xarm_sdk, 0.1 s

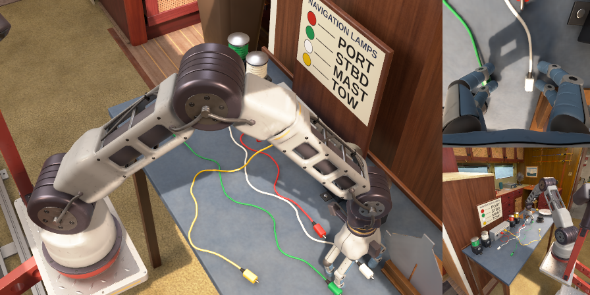R 778 -340 20, 0 -4 -100, 100 8 0, 71, tips 18 -44 146, 18 44 147, -18 44 147, -18 -43 147. Base. Camera 238 -765 1100, 32 60 -74, 87 -48 -2
arm.set_servo_cartesian([778.3, -339.8, 19.6, -179.8, 2.3, 94.8])
arm.set_gripper_position(481)
arm.move_thumb(18.1, -43.7, 146.3)
arm.move_index(18.4, 43.6, 146.9)
arm.move_middle(-18.4, 43.5, 146.8)
arm.move_ring(-18.4, -43.5, 146.6)
base.move(0.0, 0.0, 0.0)

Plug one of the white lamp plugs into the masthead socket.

arm.set_servo_cartesian([778.2, -339.4, 16.9, -179.9, 2.3, 94.8])
arm.set_gripper_position(488)
arm.move_thumb(18.1, -44.1, 146.3)
arm.move_index(18.4, 44.3, 146.9)
arm.move_middle(-18.4, 44.2, 146.8)
arm.move_ring(-18.4, -44.3, 146.6)
base.move(0.0, 0.1, 0.0)
